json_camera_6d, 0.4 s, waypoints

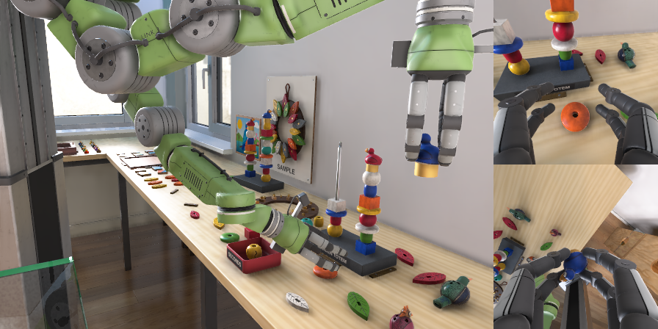R 229 -17 465, -1 98 22, -42 20 -89, 17, tips 19 -15 144, 18 18 145, -18 12 144, -18 -17 145. L 186 197 841, 83 44 35, 28 21 -94, 66, tips 18 41 147, 18 -41 147, -18 -41 146, -18 41 147. Base. Camera 1191, 1 -98 -22
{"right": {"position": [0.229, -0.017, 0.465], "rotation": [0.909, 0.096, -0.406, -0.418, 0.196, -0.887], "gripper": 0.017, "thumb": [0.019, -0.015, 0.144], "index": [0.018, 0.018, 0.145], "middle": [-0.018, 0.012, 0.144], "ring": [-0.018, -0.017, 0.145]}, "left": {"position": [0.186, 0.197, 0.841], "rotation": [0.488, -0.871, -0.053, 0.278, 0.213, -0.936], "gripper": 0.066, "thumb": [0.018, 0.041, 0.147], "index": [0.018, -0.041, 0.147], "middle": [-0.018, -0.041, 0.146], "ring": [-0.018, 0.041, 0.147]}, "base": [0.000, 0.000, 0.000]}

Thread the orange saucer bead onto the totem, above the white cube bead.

{"right": {"position": [0.230, -0.017, 0.465], "rotation": [0.909, 0.097, -0.406, -0.418, 0.196, -0.887], "gripper": 0.002, "thumb": [0.019, -0.009, 0.142], "index": [0.019, 0.001, 0.138], "middle": [-0.017, 0.006, 0.142], "ring": [-0.018, -0.002, 0.139]}, "left": {"position": [0.187, 0.225, 0.847], "rotation": [0.489, -0.871, -0.052, 0.279, 0.213, -0.936], "gripper": 0.053, "thumb": [0.018, 0.032, 0.147], "index": [0.018, -0.033, 0.147], "middle": [-0.018, -0.033, 0.146], "ring": [-0.018, 0.033, 0.147]}, "base": [0.000, 0.000, 0.000]}
